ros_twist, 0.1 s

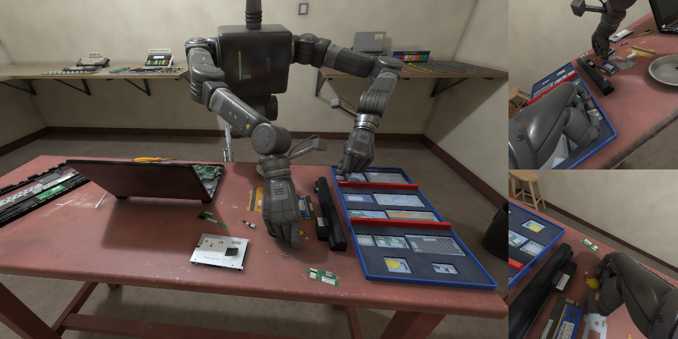R 765 -22 -4, 7 25 -96, 96 -27 0, 18, tips 17 24 106, 17 71 107, 6 44 74, -10 40 66, -21 39 60. L 583 169 20, -3 -27 -96, -90 42 -10, 7, tips 18 -31 107, 18 -61 108, 6 -44 64, -10 -42 58, -22 -41 52. Base. Camera 1098 -165 399, -83 12 -54, 16 99 -2

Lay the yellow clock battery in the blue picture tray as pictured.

right_twist: {linear: {x: 0.000, y: 0.000, z: 0.000}, angular: {x: 0.00, y: 0.00, z: 0.00}}
right_gripper: {position: 0.013}
right_thumb: {thumb_x: 0.005, thumb_y: 0.025, thumb_z: -0.005}
right_index: {index_x: 0.003, index_y: -0.025, index_z: -0.001}
right_middle: {middle_x: 0.000, middle_y: 0.000, middle_z: 0.000}
right_ring: {ring_x: 0.000, ring_y: 0.000, ring_z: 0.000}
right_little: {little_x: 0.000, little_y: 0.000, little_z: 0.000}
left_twist: {linear: {x: 0.000, y: 0.000, z: 0.000}, angular: {x: 0.00, y: 0.00, z: 0.00}}
left_gripper: {position: 0.000}
left_thumb: {thumb_x: 0.000, thumb_y: 0.000, thumb_z: 0.000}
left_index: {index_x: 0.000, index_y: 0.000, index_z: 0.000}
left_middle: {middle_x: 0.000, middle_y: 0.000, middle_z: 0.000}
left_ring: {ring_x: 0.000, ring_y: 0.000, ring_z: 0.000}
left_little: {little_x: 0.000, little_y: 0.000, little_z: 0.000}
cmd_vel: {linear: {x: 0.000, y: 0.000}, angular: {z: 0.00}}
